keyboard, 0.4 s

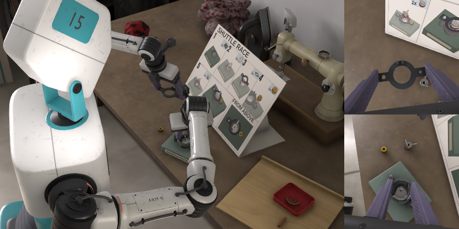R 43 1114 1254, -10 86 51, 98 0 20, 37. L -8 1078 1449, 24 90 35, 83 0 -56, 96. Camera 1189, 0 63 77, 100 0 0

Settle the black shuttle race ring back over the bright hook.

R> d3 r38 s30 k1 e2 L> d14 s54 x10
